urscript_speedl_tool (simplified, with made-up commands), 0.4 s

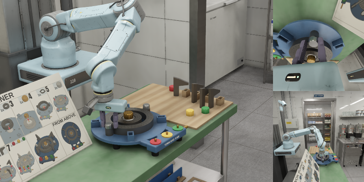R -133 668 1401, 0 100 0, -95 0 31, 33. Base. Camera 746, -1 37 93, 100 4 0

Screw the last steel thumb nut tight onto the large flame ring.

speedl(in_tool([0.013, 0.007, 0.000, 0.00, 0.00, -0.90]), a=5)
rq_move(142)
set_base([0.000, 0.000, 0.000])
